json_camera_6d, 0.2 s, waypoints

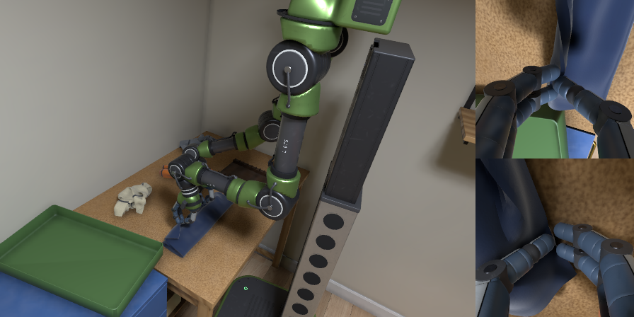R -152 190 1412, -11 85 52, -87 -34 37, 0, tips 0 -9 145, 12 8 147, -12 8 147. L -210 226 1180, -37 70 61, 79 58 -20, 0, tips 0 7 145, 12 -4 147, -12 -3 146. Base. Camera 939, 13 -84 -52
{"right": {"position": [-0.152, 0.190, 1.412], "rotation": [-0.488, 0.410, -0.771, -0.866, -0.336, 0.370], "gripper": 0.000, "thumb": [0.000, -0.009, 0.145], "index": [0.012, 0.008, 0.147], "middle": [-0.012, 0.008, 0.147]}, "left": {"position": [-0.210, 0.226, 1.180], "rotation": [0.494, -0.406, 0.769, 0.788, 0.583, -0.199], "gripper": 0.000, "thumb": [0.000, 0.007, 0.145], "index": [0.012, -0.004, 0.147], "middle": [-0.012, -0.003, 0.146]}, "base": [0.000, 0.000, 0.000]}

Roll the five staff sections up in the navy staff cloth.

{"right": {"position": [-0.150, 0.192, 1.412], "rotation": [-0.489, 0.410, -0.770, -0.865, -0.340, 0.368], "gripper": 0.000, "thumb": [0.000, -0.005, 0.146], "index": [0.012, 0.003, 0.147], "middle": [-0.012, 0.003, 0.147]}, "left": {"position": [-0.210, 0.226, 1.180], "rotation": [0.494, -0.406, 0.769, 0.788, 0.583, -0.199], "gripper": 0.000, "thumb": [0.000, -0.015, 0.133], "index": [0.012, 0.015, 0.138], "middle": [-0.012, 0.011, 0.139]}, "base": [0.000, 0.000, 0.000]}
